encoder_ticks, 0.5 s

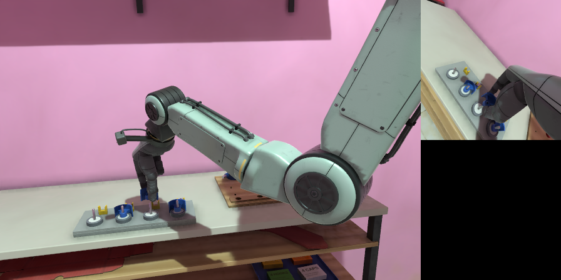R joints 45 16 96 -13 -78 20, 488 -442 85, 0 1 -100, 40 -91 -1, 17, tips 19 31 149, 21 79 151, 8 54 78, -13 50 70. Torso joints 646. Base. Camera 385 254 378, -9 -97 -23, -99 10 -4
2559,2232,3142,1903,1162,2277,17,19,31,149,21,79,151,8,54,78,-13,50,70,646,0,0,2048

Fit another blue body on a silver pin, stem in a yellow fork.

2558,2231,3135,1906,1173,2277,1,20,37,147,21,73,149,8,54,78,-13,50,69,646,0,0,2048
